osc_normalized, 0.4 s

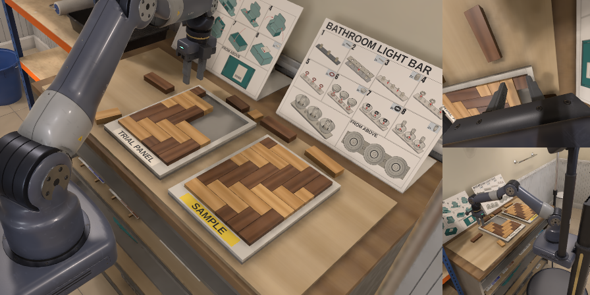R 628 213 77, -9 0 -100, 100 0 -9, 43. Base. Camera -104 -591 741, 56 51 -65, 72 -69 8

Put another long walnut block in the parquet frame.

[-0.229, 0.533, -0.047, 0.010, -0.111, 0.047, 0.22, 0.000, 0.000, 0.000]
